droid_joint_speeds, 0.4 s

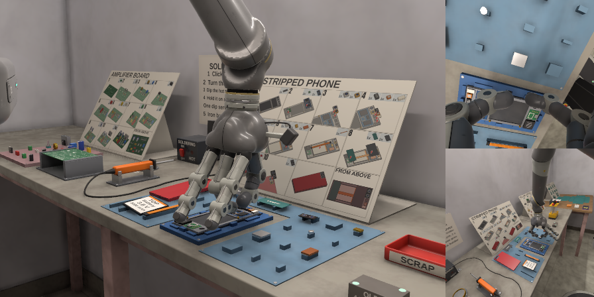R joints -39 49 -36 116 40 40 101, 509 68 47, -5 -2 -100, -80 -60 5, 16, tips 0 -21 158, 30 125 157, 0 18 160, -30 124 158. Torso joints 831. Base. Camera 204 -671 308, 35 92 -19, 94 -35 0

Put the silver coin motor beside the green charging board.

[0.48, 0.23, 0.12, -0.60, -0.26, 0.17, -0.55, 0.90, 0.000, 0.000, 0.000, 0.000, 0.004, -0.005, 0.000, 0.000, 0.000, 0.000, 0.000, 0.000, 0.000, 0.000, 0.000, 0.000]
